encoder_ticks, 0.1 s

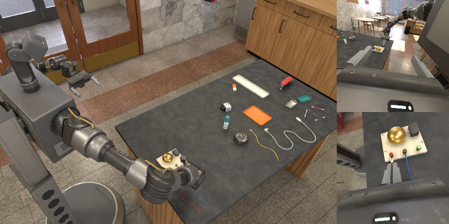R joints 66 85 -103 89 -37 40 -155, 376 -500 35, 18 68 -71, 97 -25 0, 3. L joints 37 52 -38 144 -38 12 -109, 322 70 302, -7 -99 -13, -99 8 -9, 110. Torso joints 741. Base. Camera -187 -976 1187, 53 49 -70, 68 -74 0
2804,3011,881,3064,1631,2506,287,3,2474,2636,1618,3681,1616,2181,803,110,741,0,0,2048

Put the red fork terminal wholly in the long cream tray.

2845,3052,921,3113,1571,2501,311,0,2474,2637,1618,3681,1616,2181,803,110,741,0,0,2048
